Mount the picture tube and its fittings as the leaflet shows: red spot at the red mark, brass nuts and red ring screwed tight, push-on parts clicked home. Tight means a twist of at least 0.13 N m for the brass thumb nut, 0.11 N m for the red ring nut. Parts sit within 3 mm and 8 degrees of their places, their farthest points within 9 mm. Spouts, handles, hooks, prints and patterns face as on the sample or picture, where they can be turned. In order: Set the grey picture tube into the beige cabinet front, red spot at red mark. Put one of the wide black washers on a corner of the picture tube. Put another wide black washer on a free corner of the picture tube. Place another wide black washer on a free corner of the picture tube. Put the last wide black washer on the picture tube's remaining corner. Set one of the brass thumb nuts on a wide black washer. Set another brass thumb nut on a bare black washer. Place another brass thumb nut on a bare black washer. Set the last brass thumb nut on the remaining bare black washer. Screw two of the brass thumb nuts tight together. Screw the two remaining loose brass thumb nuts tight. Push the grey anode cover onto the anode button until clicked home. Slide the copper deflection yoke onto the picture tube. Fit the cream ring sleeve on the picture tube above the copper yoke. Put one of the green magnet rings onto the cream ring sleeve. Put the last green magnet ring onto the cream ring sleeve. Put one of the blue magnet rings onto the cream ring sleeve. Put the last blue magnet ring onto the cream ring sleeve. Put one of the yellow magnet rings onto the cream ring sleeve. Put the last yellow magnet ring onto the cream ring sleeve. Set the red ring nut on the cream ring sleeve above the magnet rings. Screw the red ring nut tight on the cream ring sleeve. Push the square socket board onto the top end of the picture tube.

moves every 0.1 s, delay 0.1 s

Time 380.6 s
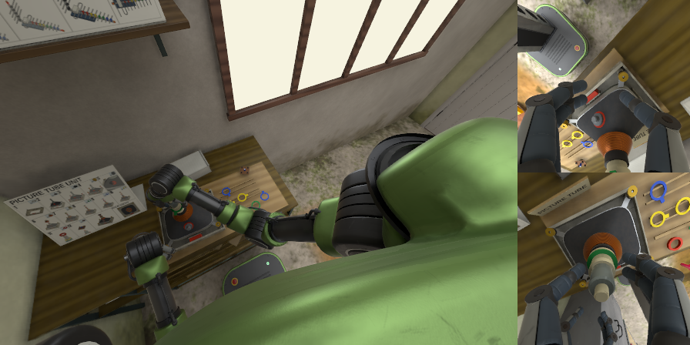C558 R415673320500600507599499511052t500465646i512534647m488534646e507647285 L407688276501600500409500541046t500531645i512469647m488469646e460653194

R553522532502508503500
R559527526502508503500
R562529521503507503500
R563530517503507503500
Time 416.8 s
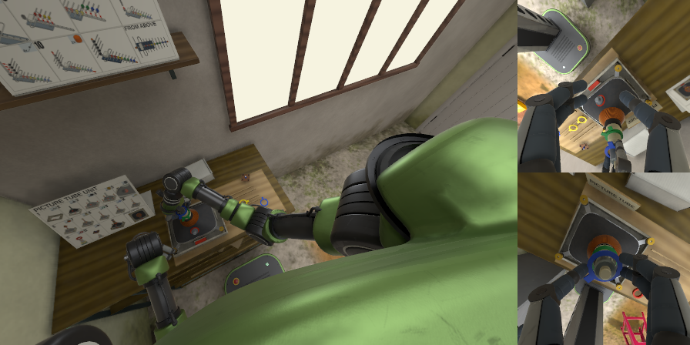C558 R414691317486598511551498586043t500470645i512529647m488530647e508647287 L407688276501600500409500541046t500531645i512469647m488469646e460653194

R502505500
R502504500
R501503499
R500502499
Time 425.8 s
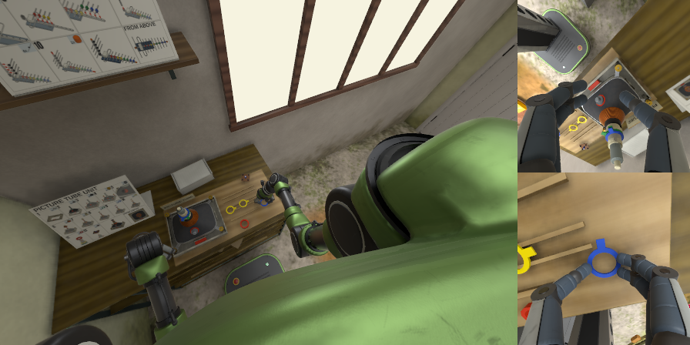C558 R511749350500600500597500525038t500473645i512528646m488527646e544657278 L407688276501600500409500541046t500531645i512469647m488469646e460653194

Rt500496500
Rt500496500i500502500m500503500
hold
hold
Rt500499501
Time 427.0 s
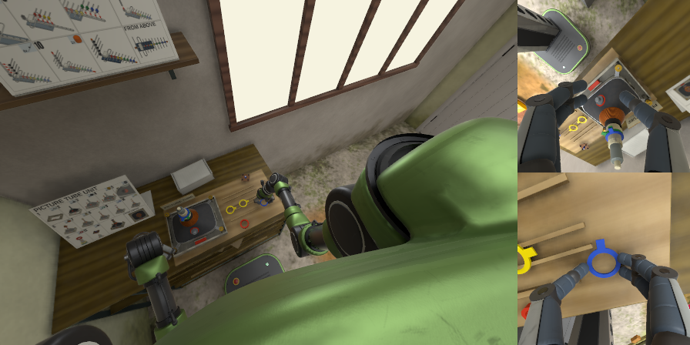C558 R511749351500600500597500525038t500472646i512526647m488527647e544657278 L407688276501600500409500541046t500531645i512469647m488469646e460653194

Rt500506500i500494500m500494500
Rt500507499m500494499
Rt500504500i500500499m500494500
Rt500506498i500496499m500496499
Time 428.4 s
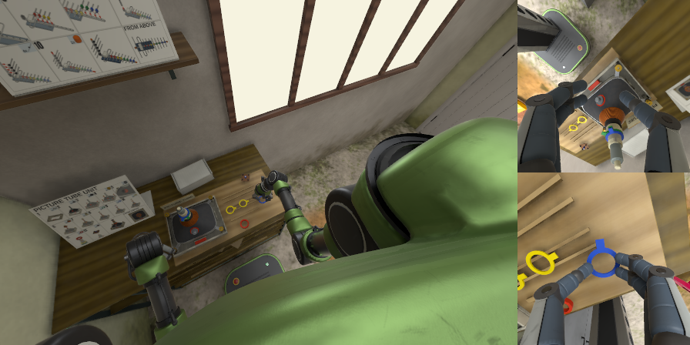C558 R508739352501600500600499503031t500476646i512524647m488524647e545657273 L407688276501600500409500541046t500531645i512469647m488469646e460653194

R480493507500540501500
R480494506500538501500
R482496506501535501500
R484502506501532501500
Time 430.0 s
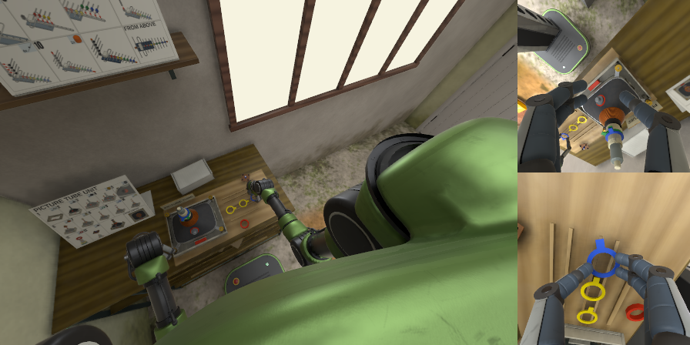C558 R496743357500600500572500431031t500476646i512524647m488524647e545658271 L407688276501600500409500541046t500531645i512469647m488469646e460653194

R501486499500501499500
R501493499
R501502499
R501508500
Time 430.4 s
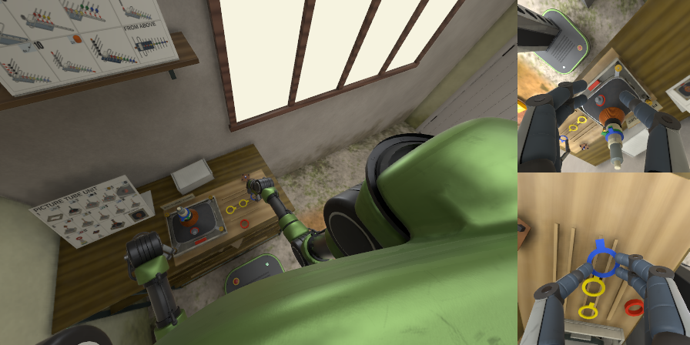C558 R497740357500600500572500430031t500476646i512524647m488524647e545658270 L407688276501600500409500541046t500531645i512469647m488469646e460653194

R501508499
R501506499
hold
R500501499
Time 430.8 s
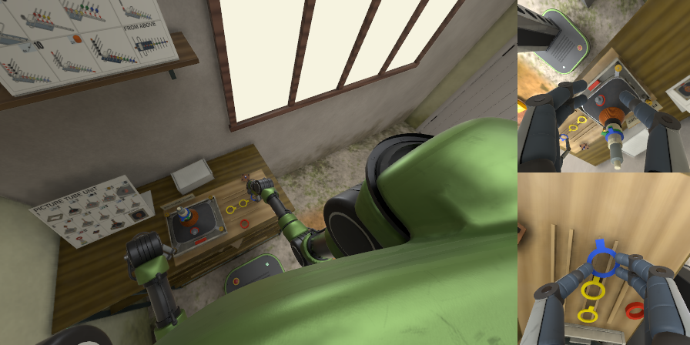C558 R497742357501600500572500430031t500476646i512524647m488524647e545658271 L407688276501600500409500541046t500531645i512469647m488469646e460653194

hold
hold
hold
R499505499501501496500
R498509499503502492500
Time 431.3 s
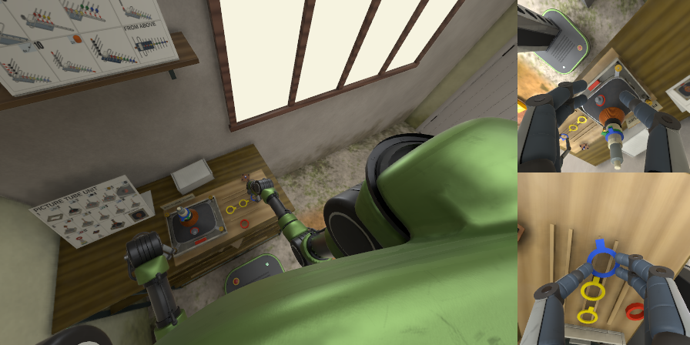C558 R497743357501600500571499430031t500476646i512524647m488524647e545658271 L407688276501600500409500541046t500531645i512469647m488469646e460653194

R498511499503502492500
R499510499
R500506499501501498500
hold
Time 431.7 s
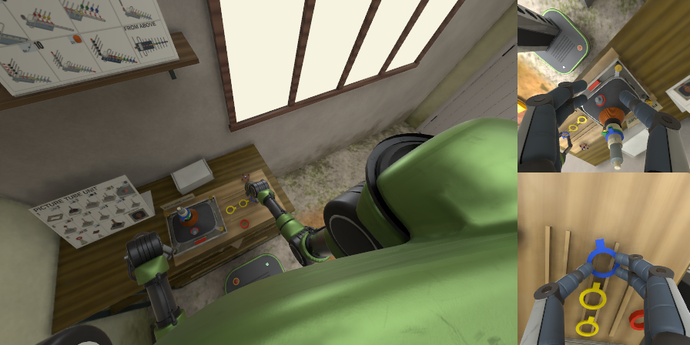C558 R496746357508600503570496429031t500476646i512524647m488524647e544657273 L407688276501600500409500541046t500531645i512469647m488469646e460653194

hold
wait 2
Rt500507498i500495498m500495498
Rt500496499i500504499m500504499
Rt500489500i500510500m500510500
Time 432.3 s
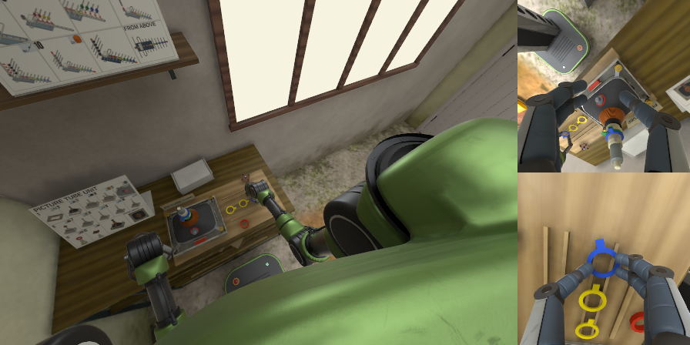C558 R496747357509600503570496428031t500476646i512524647m488524647e543657273 L407688276501600500409500541046t500531645i512469647m488469646e460653194

Rt500487500i500511500m500512500
Rt500491500m500508500
hold
Rt500499500i500501500
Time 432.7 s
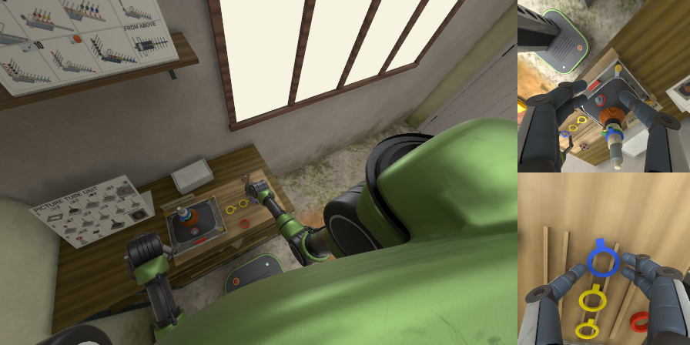C558 R496747356509600503570496428053t500464645i512534647m488534647e543657273 L407688276501600500409500541046t500531645i512469647m488469646e460653194

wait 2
R499492499
R499484499500499500500
R498476498500493500500
R499473498500486500500
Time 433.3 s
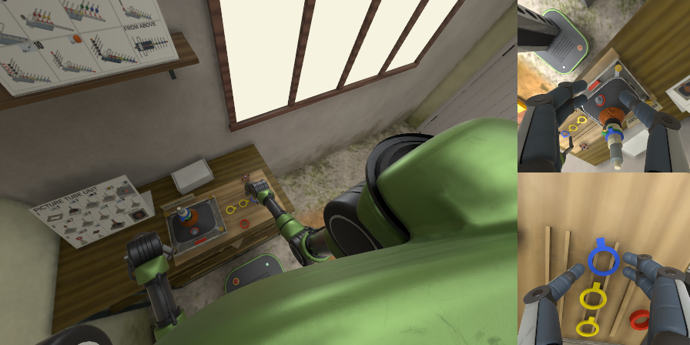C558 R496745356509600503570496429054t500464645i512535647m488535647e544657272 L407688276501600500409500541046t500531645i512469647m488469646e460653194

R499478498500477500500
R500485499500471501500
R500492499499466501500
R501496500499462502500
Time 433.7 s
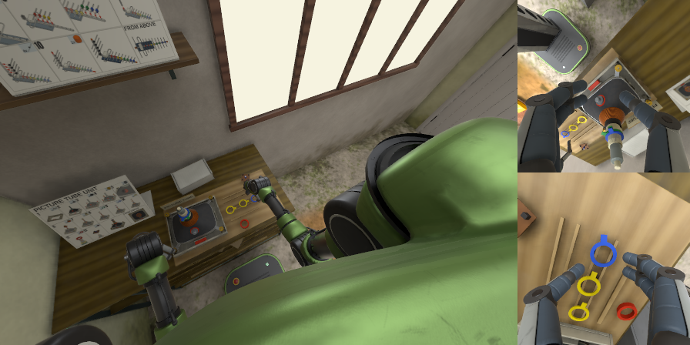C558 R496737356508600504585496448054t500464645i512535647m488535647e545658271 L407688276501600500409500541046t500531645i512469647m488469646e460653194

R501497500499460501500
R501497500499458502500
R500497500499457501500
R501497500499456501500
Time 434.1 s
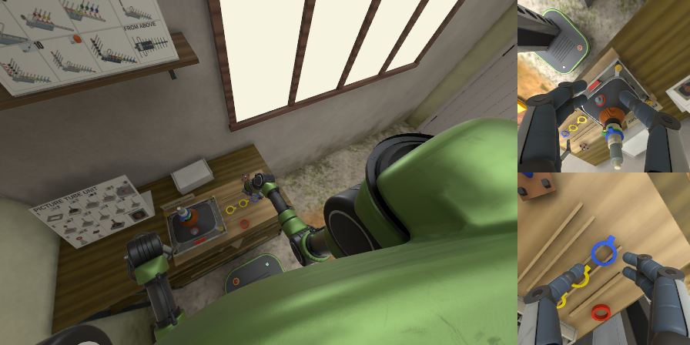C558 R496737356504600506599496490054t500464645i512535647m488535647e543657275 L407688276501600500409500541046t500531645i512469647m488469646e460653194

R501497500499456501500
R501497500499456501500
R501497500499456501500
R501498500500457500500
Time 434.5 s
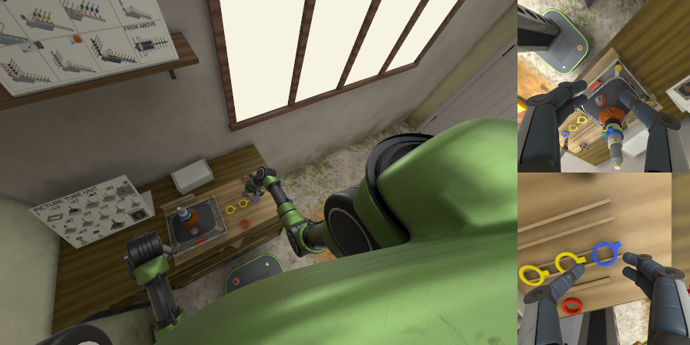C558 R496736356501600506595497532054t500464645i512535647m488535647e542657281 L407688276501600500409500541046t500531645i512469647m488469646e460653194

R502498499500457500500
R501498499501457500500
R501497499501456499500
R501497499502456499500
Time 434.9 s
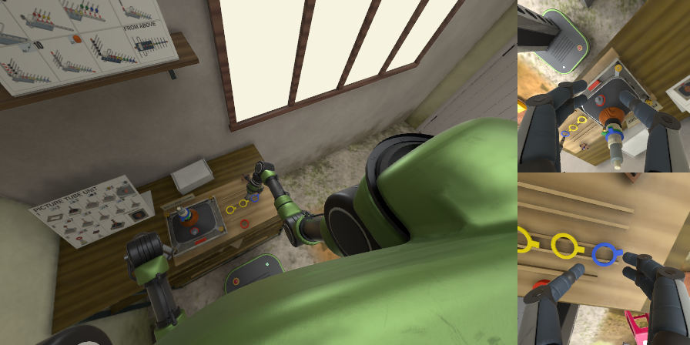C558 R496736356497600506565497576054t500464645i512535647m488535647e538655289 L407688276501600500409500541046t500531645i512469647m488469646e460653193

R501497500502457499500
R501498499502457498500
R501498499502457498500
R501499499502457497500
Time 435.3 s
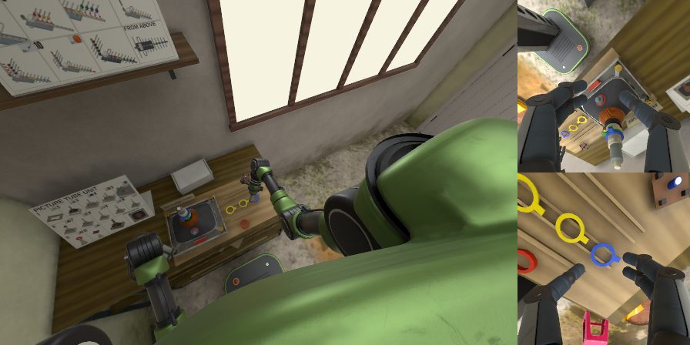C558 R497735356495600507522494597054t500464645i512535647m488535647e535653294 L407688276501600500409500541046t500531645i512469647m488469646e460653193

R500504500500459496500
R500511500498462495500
R500516500496472495500
R500517500495483495500
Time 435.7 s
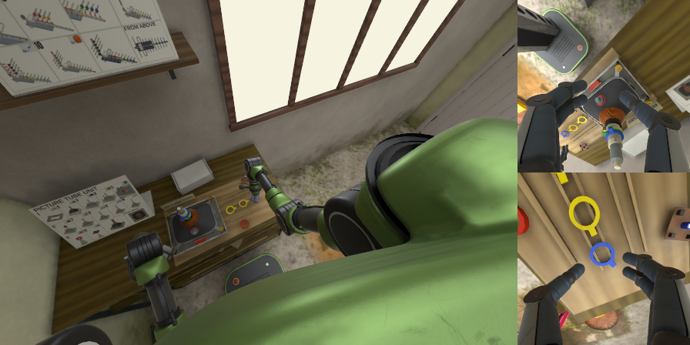C558 R497737357497600505477494597054t500464645i512535647m488535647e530651299 L407688276500600500409500541046t500531645i512469647m488469646e460653194

R500513500496493497500
R500508499497498498500
hold
hold
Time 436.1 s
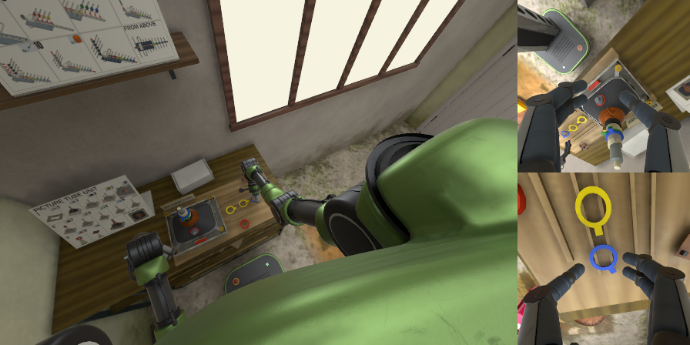C558 R497741356500600500467500594054t500464645i512535647m488535647e527648304 L407688276501600500409500541046t500531645i512469647m488469646e460653193

R501500499500500500500
hold
hold
hold
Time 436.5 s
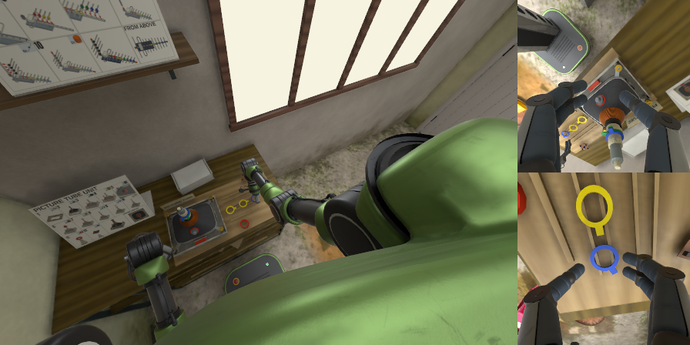C558 R497742356500600500467500594054t500464645i512535647m488535647e527648304 L407688276501600500409500541046t500531645i512469647m488469646e460653193

hold
R501506500
R502512500
R502518500
R501518500
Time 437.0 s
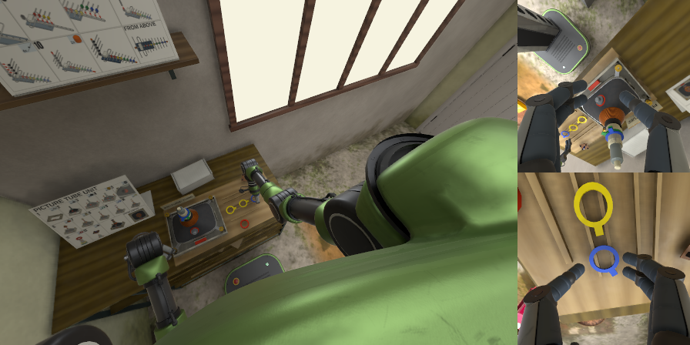C558 R497744357500600500467500594054t500464645i512535647m488535647e527647305 L407688276501600500409500541046t500531645i512469647m488469646e460653193

R501515499
R501511500
R501507499
hold
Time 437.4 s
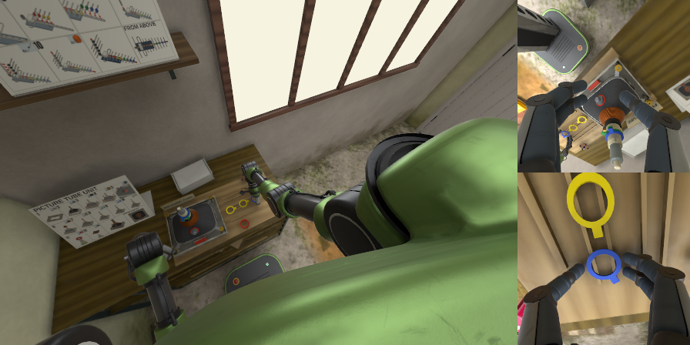C558 R497749357500600500467500594054t500464645i512535647m488535647e525645309 L407688276501600500409500541046t500531645i512469647m488469646e460653193

hold
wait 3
Rm500501500
hold
hold
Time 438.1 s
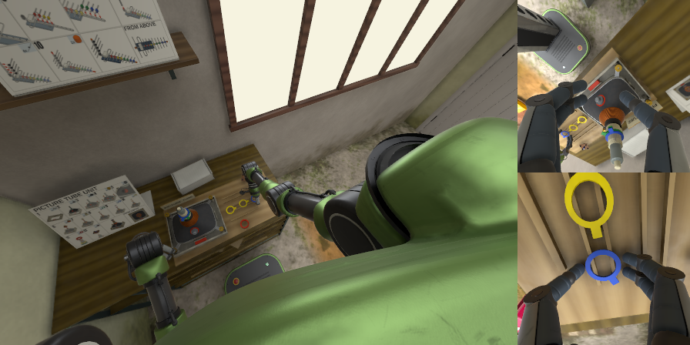C558 R497749357500600500467500594054t500464645i512535646m488535646e524644310 L407688276501600500409500541046t500531645i512469647m488469646e460653193

Rt500505500i500495500m500495500
R501499498
hold
Rt500505500i500495500m500495500
Rt500505500i500495500m500495500
R500499499t500501500i500499500m500499500
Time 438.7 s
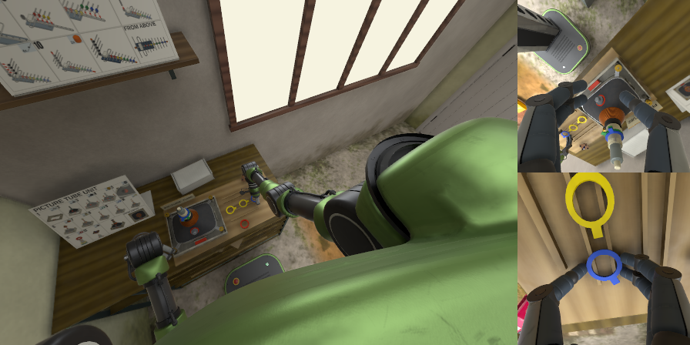C558 R497749357500600500467500594045t500468645i512531647m488530647e525645310 L407688276501600500409500541046t500531645i512469647m488469646e460653193

Rt500505499i500496499m500497499
Rt500509498i500493499m500494499
R500496499501500500500t500511497i500492498m500492498
R500489499502500501500i500492498
R499480498504501502500t500511497i500490498m500491498
R496471496505503504500t500510498
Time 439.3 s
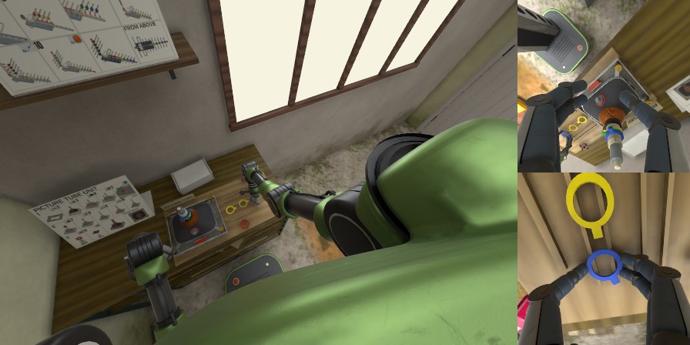C558 R497748356500600501467499594043t500470645i512530646m488529646e525645308 L407688276501600500409500541046t500531645i512469647m488469646e460653193

R489464492505508505500
R478460487504515507500
R468458482502522508500
R460458479500526508500
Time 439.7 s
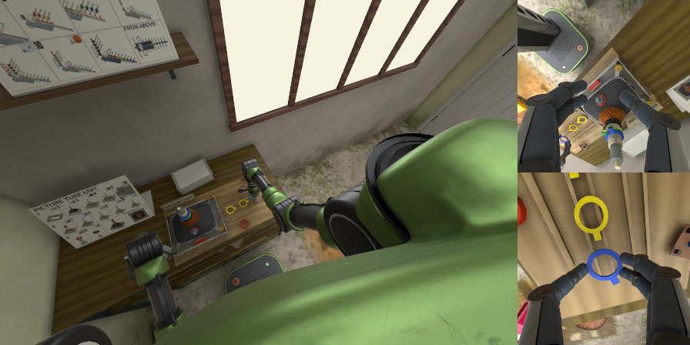C558 R494738355495600506474493596042t500470645i512530646m488529646e530651297 L407688276501600500409500541046t500531645i512469647m488469646e460653193

R457459477498528507500
R456459477496529506500
R457461478495529504500
R461463479494527502500
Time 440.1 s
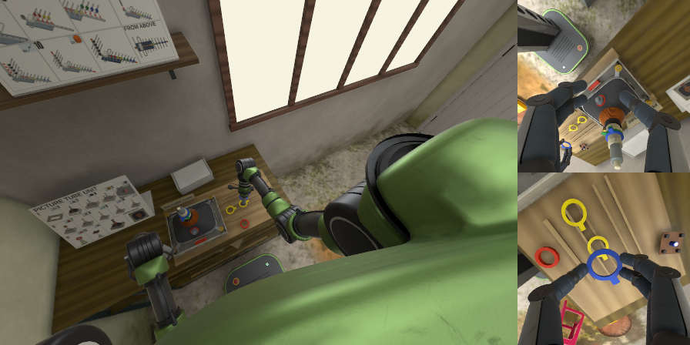C558 R479723348490599508509493599042t500470645i512530646m488529646e532654289 L407688276501600500409500541046t500531645i512469647m488469646e460653194

R467469483494523500500
R476476487494517499500
R484485491496511499500
R492492495
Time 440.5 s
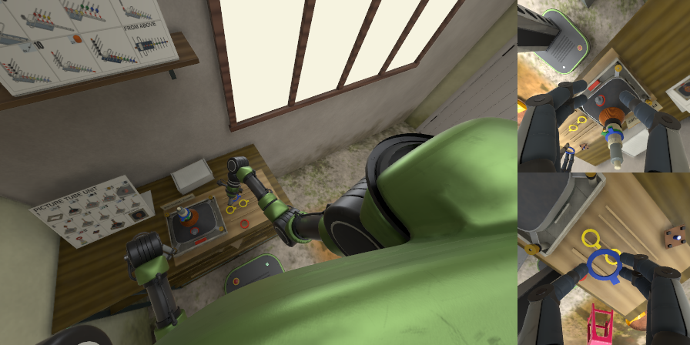C558 R469715343491599505531498595042t500470645i512530646m488529646e531654288 L407688276501600500409500541046t500531645i512469647m488469646e460653194

hold
hold
hold
hold
hold
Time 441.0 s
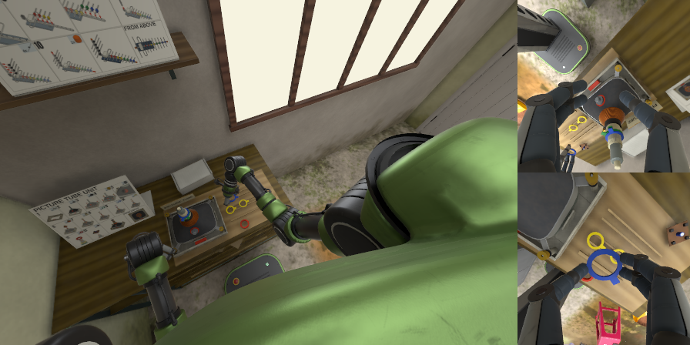C558 R467713342492600503536500593042t500470645i512530646m488529646e530654288 L407688276501600500409500541046t500531645i512469647m488469646e460653194

hold
R501500500
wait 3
B500501500
B500509500
B500523500
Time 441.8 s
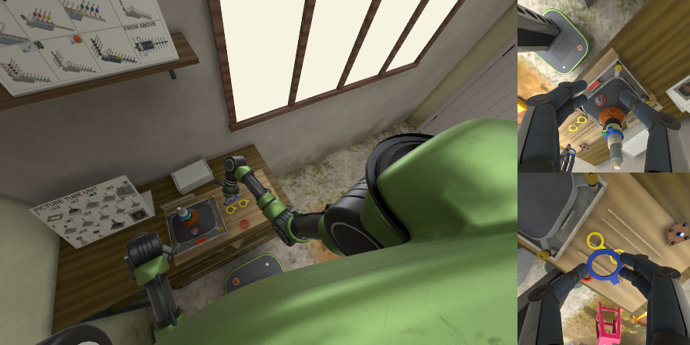C558 R467713342492600503536500593042t500470645i512530646m488529646e530654288 L407688276500600500409500541046t500531645i512469647m488469646e460653193

B500537500
B500546500
B500547500
B500540500
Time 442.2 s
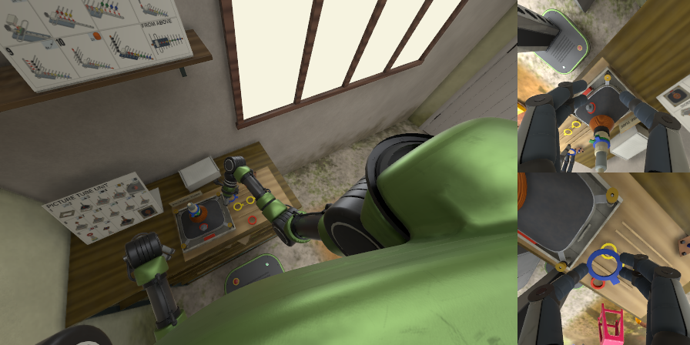C558 R466713342492600503536500593042t500470645i512530646m488529646e531654289 L406688276500600500409500541046t500531645i512469647m488469646e461653194

B500526500
hold
R510500504
hold
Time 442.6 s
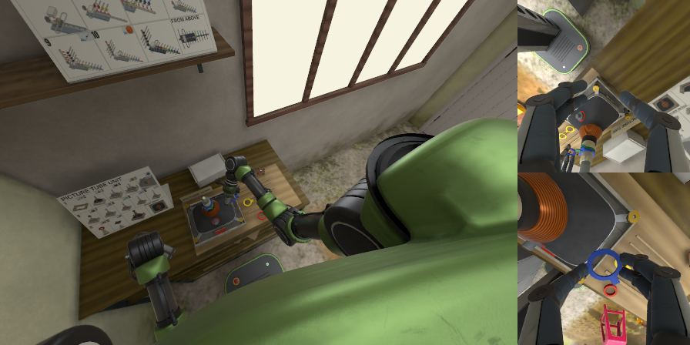C558 R469713343492600504536499593042t500470645i512530646m488529646e533654290 L409688277501600500409501541046t500531645i512469647m488469646e462653194

hold
hold
hold
hold
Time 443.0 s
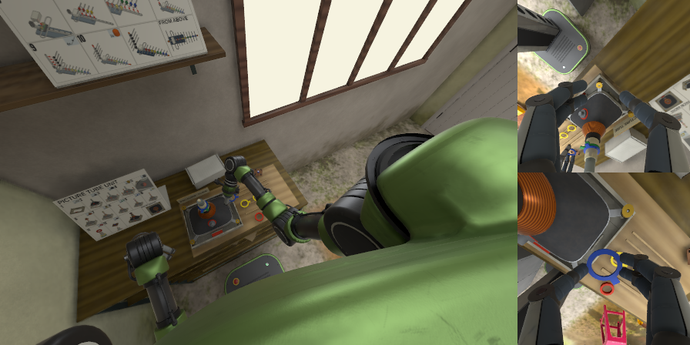C558 R466713342492600503536500593042t500470645i512530646m488529646e530654288 L407688276500600500409500541046t500531645i512469647m488469646e459653193

hold
hold
hold
hold
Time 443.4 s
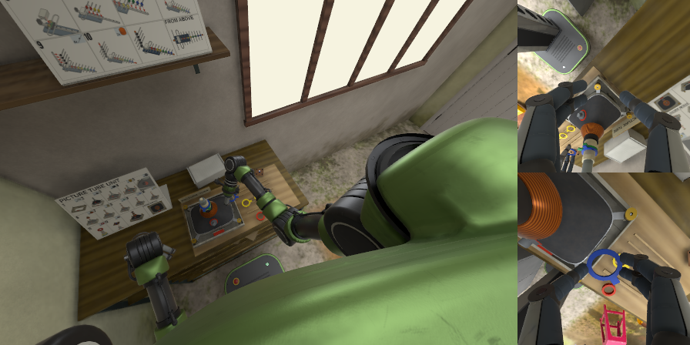C558 R467713343492600503536500593042t500470645i512530646m488529646e531654289 L407688276501600500409500541046t500531645i512469647m488469646e460653194

hold
hold
R498494492500502500500
R497487484500505501500
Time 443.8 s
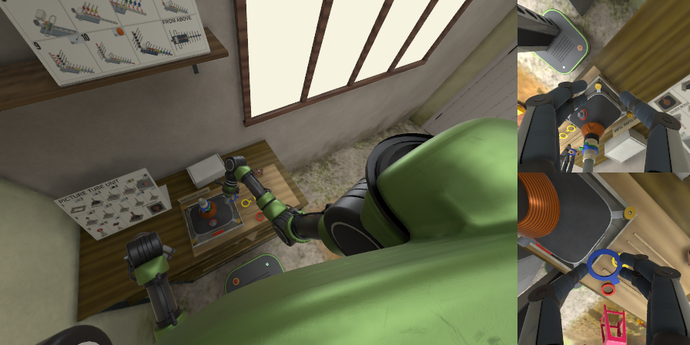C558 R467713342492600503536500593042t500470645i512530646m488529646e530654288 L407688276501600500409500541046t500531645i512469647m488469646e460653193

R495477472501510502500
R492468463501514502500
R487460456501517502500
R480453456501519503500
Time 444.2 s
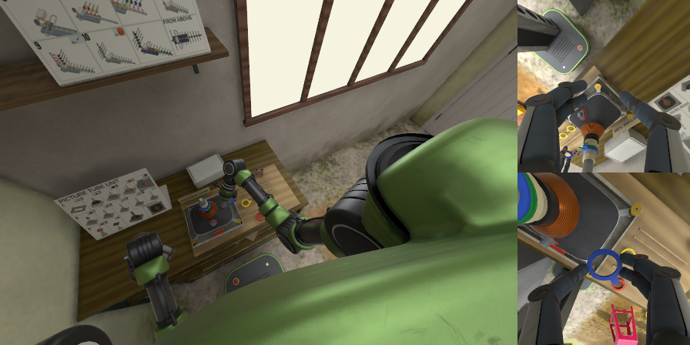C558 R464704332491599506548499588042t500470645i512530646m488529646e535656280 L407688276501600500409500541046t500531645i512469647m488469646e460653193

R472449463501521503500
R464447472501523503500
R458447485502525503500
R453450496502527503500
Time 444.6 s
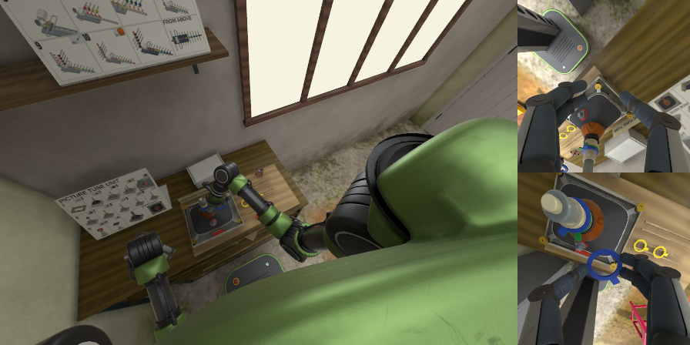C558 R455690323490599509565499576042t500470645i512530646m488529646e536657277 L407688276501600500409500541046t500531645i512469647m488469646e460653194

R452459506502527503500
R454470511502526502500
R467488511501519502500
R481501508
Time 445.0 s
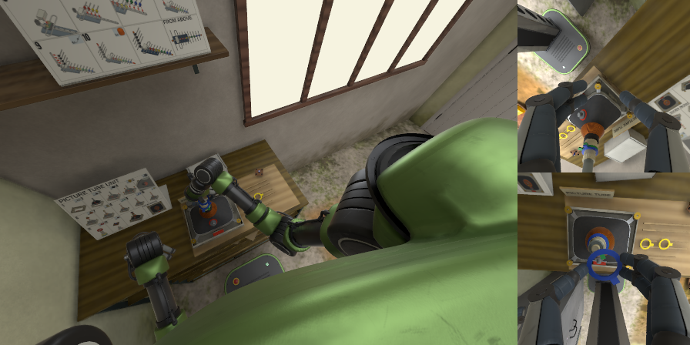C558 R439677326492599515586499552042t500470645i512530646m488529646e525654282 L407688276501600500409500541046t500531645i512469647m488469646e460653194

R493507504
R498506502
R501503500
hold
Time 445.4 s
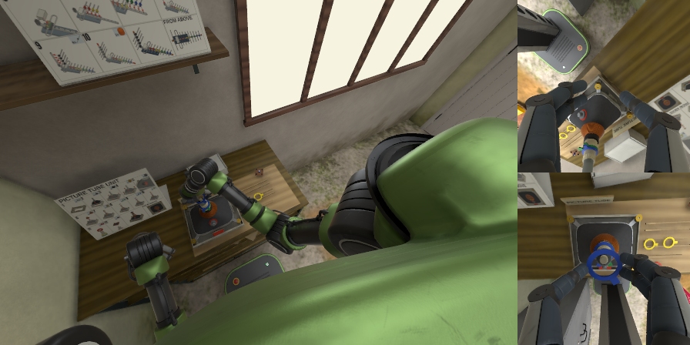C558 R437679327492599515588500548042t500470645i512530646m488529646e525654282 L407688276501600500409500541046t500531645i512469647m488469646e460653194

R501501499
hold
hold
R500503499502504500500
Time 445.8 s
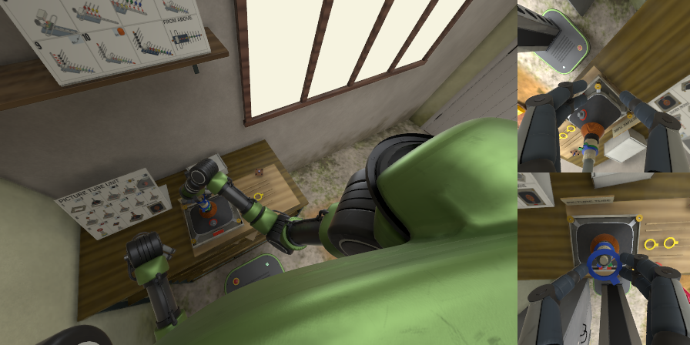C558 R437679327492598515587500548042t500470645i512530646m488529646e525654282 L407688276501600500409500541046t500531645i512469647m488469646e460653194

R499507499504508499500
R499513499504508499500
R499517499503505500500
R500520500
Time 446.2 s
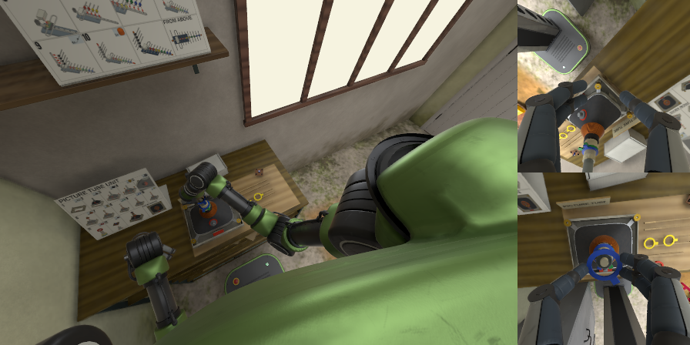C558 R436683327494598519591498542042t500470645i512530646m488529646e526654281 L407688276501600500409500541046t500531645i512469647m488469646e460653194

R501520500
R502518499
R502515498
R502510498
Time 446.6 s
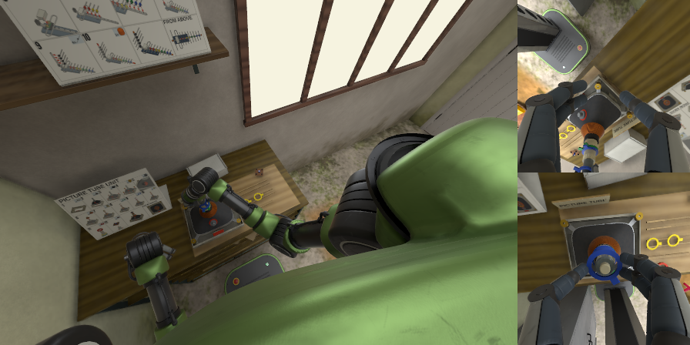C558 R436688327494598520591498542042t500470645i512530646m488529646e527655280 L407688276501600500409500541046t500531645i512469647m488469646e460653194

hold
hold
hold
hold
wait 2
